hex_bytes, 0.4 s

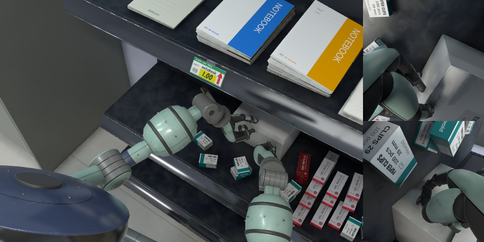R 239 1194 791, 66 41 63, -75 31 58, 0, tips 33 78 95, 29 110 121, 6 40 64, -10 38 59. L 159 1124 845, 91 29 31, 20 -94 27, 9, tips 15 -33 124, 15 -70 125, 6 -44 67, -10 -41 59. Camera 1250, -5 79 61, 100 6 0

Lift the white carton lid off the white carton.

80E80880E800800800FFF8008008007FF7EF8048008008008008008007F385D7F48677FC7B5FFF7F182E8137FB7E58098007FF7DD7FA7EE7E6
